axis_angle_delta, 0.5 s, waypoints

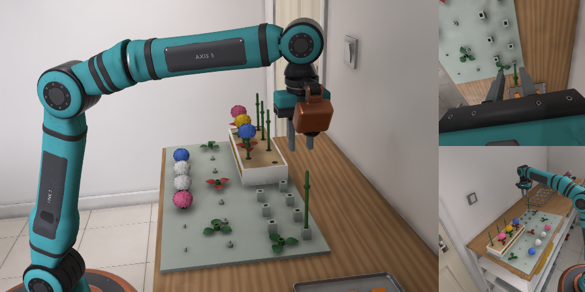R 757 -187 221, 0 1 -100, 100 7 0, 30. Camera 572 -1054 595, 1 92 -39, 100 -3 -7

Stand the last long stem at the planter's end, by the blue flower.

position: 0.3 -5.2 -1.4; rotation: -0.99 -0.10 -0.06 0.4
